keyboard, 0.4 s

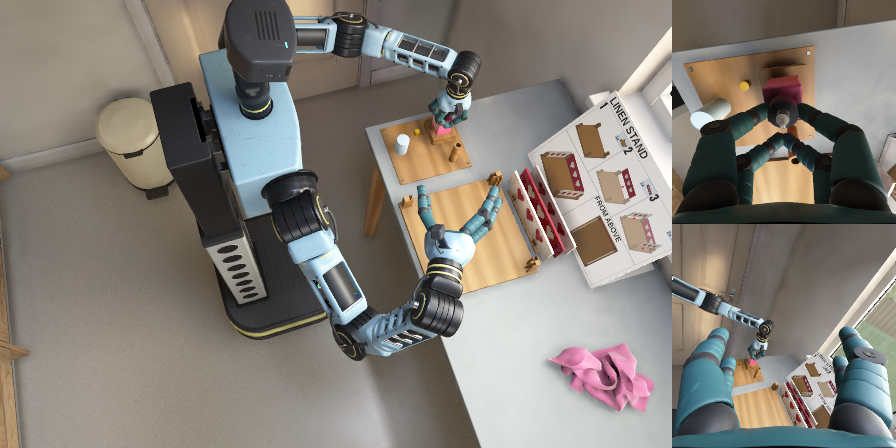R 235 938 419, 26 7 96, 89 -41 -21, 112, tips 19 -66 131, 19 66 131, -19 66 131, -19 -66 131. L 328 1364 849, 0 100 0, 99 0 16, 22, tips 19 18 130, 19 -20 131, -19 -5 130, -19 4 130. Base. Camera 1475, 1 93 36, 100 -1 0

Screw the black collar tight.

L> a8 f1 w1 e22 x15
